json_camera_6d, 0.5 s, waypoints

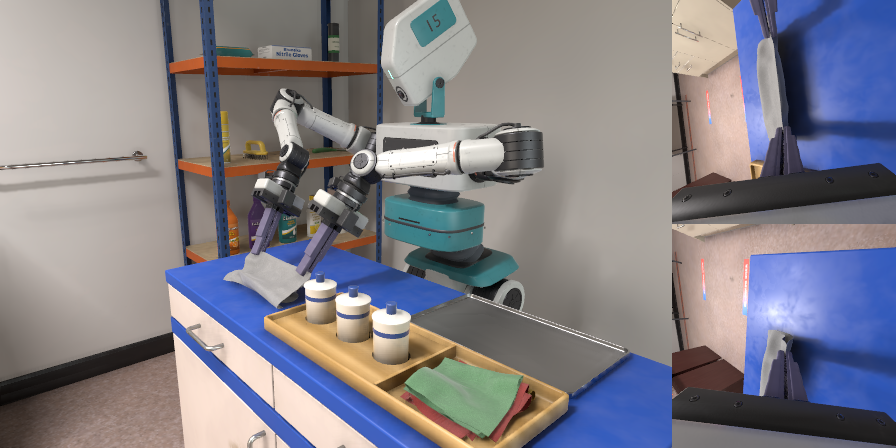R -189 65 1191, -32 92 -23, 66 39 64, 2. L -68 98 1046, -53 85 3, 66 38 65, 2. Base. Camera 404, -1 -97 -24
{"right": {"position": [-0.189, 0.065, 1.191], "rotation": [-0.680, -0.051, 0.732, 0.661, 0.391, 0.641], "gripper": 0.002}, "left": {"position": [-0.068, 0.098, 1.046], "rotation": [-0.537, -0.359, 0.763, 0.660, 0.384, 0.645], "gripper": 0.002}, "base": [0.000, 0.000, 0.000]}

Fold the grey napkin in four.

{"right": {"position": [-0.171, 0.080, 1.210], "rotation": [-0.684, -0.056, 0.728, 0.640, 0.432, 0.635], "gripper": 0.000}, "left": {"position": [-0.049, 0.114, 1.064], "rotation": [-0.531, -0.356, 0.769, 0.643, 0.422, 0.639], "gripper": 0.000}, "base": [0.000, 0.000, 0.000]}
